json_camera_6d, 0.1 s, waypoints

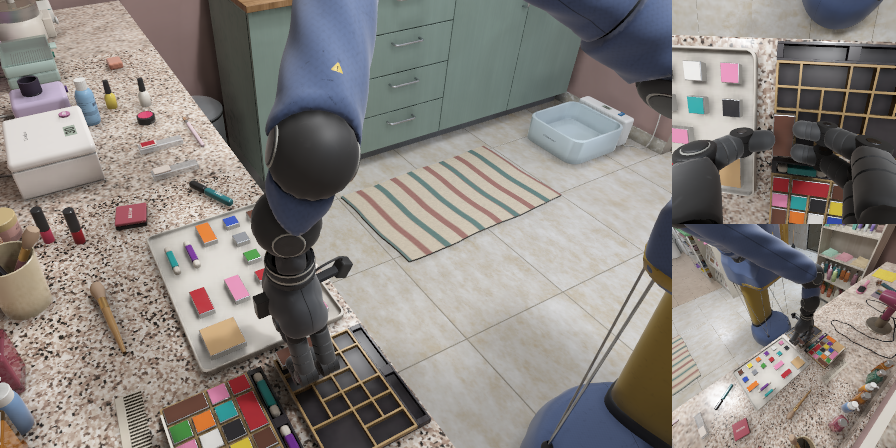R -55 183 774, -1 70 71, 48 63 -61, 19, tips 0 -22 159, 15 19 160, -15 19 160. Base. Camera 667, 0 -77 -64
{"arm": {"position": [-0.055, 0.183, 0.774], "rotation": [0.876, -0.339, 0.344, 0.483, 0.628, -0.611], "gripper": 0.019, "thumb": [0.000, -0.022, 0.159], "index": [0.015, 0.019, 0.160], "middle": [-0.015, 0.019, 0.160]}, "base": [0.000, 0.000, 0.000]}

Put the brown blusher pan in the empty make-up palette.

{"arm": {"position": [-0.054, 0.185, 0.777], "rotation": [0.875, -0.340, 0.344, 0.483, 0.627, -0.611], "gripper": 0.003, "thumb": [0.000, -0.017, 0.156], "index": [0.015, 0.015, 0.158], "middle": [-0.015, 0.015, 0.158]}, "base": [0.000, 0.001, 0.000]}
